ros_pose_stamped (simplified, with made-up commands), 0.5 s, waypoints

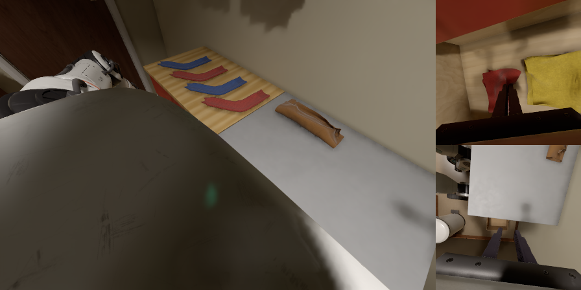R 452 -284 912, 14 0 -99, 99 -1 14, 34. L 238 744 478, 8 31 -95, 2 -95 -31, 4. Base. Head 50 55. Camera 116 55 1177, 37 44 -82, 77 -64 0
right_pose: {position: {x: 0.4524, y: -0.2835, z: 0.9120}, orientation: {x: 0.710, y: 0.701, z: 0.049, w: 0.048}}
right_gripper: {position: 0.0342}
left_pose: {position: {x: 0.2379, y: 0.7442, z: 0.4778}, orientation: {x: -0.987, y: -0.002, z: -0.043, w: 0.155}}
left_gripper: {position: 0.0041}
base: {forward: 0.0000, left: 0.0000, turn_left: 0.000}
head: {pan: 0.872, tilt: 0.961}

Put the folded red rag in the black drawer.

right_pose: {position: {x: 0.4524, y: -0.2835, z: 0.9120}, orientation: {x: 0.710, y: 0.702, z: 0.047, w: 0.048}}
left_pose: {position: {x: 0.2387, y: 0.7358, z: 0.4758}, orientation: {x: -0.990, y: -0.001, z: -0.041, w: 0.132}}
left_gripper: {position: 0.0301}
head: {pan: 0.857, tilt: 0.956}
